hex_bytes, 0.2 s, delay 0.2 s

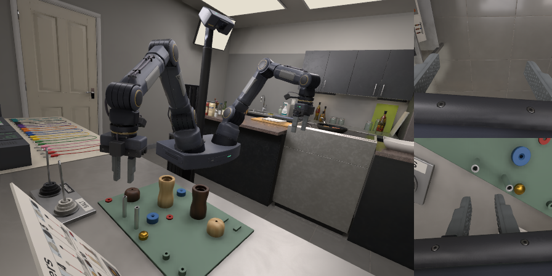R -205 273 529, 0 100 1, 99 0 -12, 29. L 462 152 964, 0 100 0, 71 0 71, 110. Base. Camera 1291, 3 25 97, 99 -11 0

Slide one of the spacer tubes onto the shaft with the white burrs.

7D288A883800800800BBD800800800800800800000800800800
